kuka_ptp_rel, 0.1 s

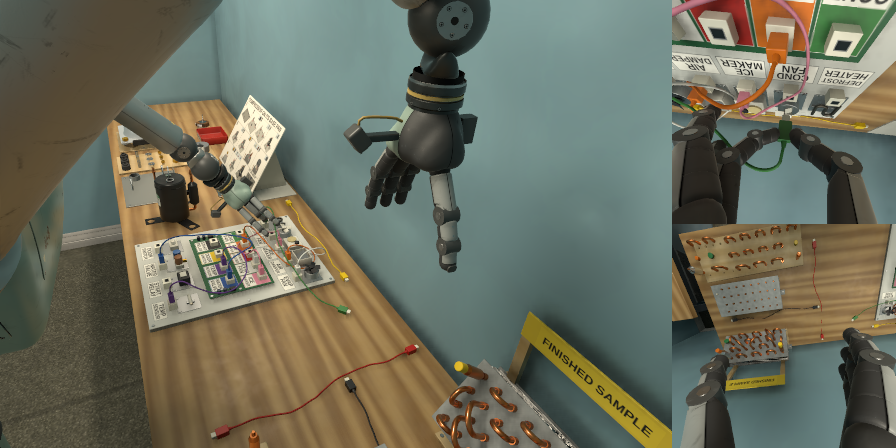R joints 141 20 -127 94 -72 46 65, 541 -146 522, 0 0 -100, 0 100 0, 126, tips 0 -75 145, 23 74 147, 0 74 147, -23 74 147. L joints 43 82 -89 82 -4 1 3, 527 608 105, 64 -1 -76, -4 100 -5, 8, tips 0 15 143, 23 -77 146, 0 -11 144, -23 -77 145. Torso joints 926. Base. Camera 262 -539 807, 34 78 -53, 92 -38 5

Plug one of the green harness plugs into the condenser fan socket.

L: PTP_REL {A1 -0.34, A2 -0.48, A3 -0.11, A4 -0.68, A5 0.45, A6 0.21, A7 0.01}
L: GRIP(0.0)
L: SET_thumb({thumb_x 0.0, thumb_y 4.0, thumb_z 4.0})
L: SET_index({index_x 0.0, index_y 0.9, index_z -0.1})
L: SET_middle({middle_x 0.0, middle_y -4.0, middle_z 7.0})
L: SET_ring({ring_x 0.0, ring_y -0.1, ring_z 0.9})
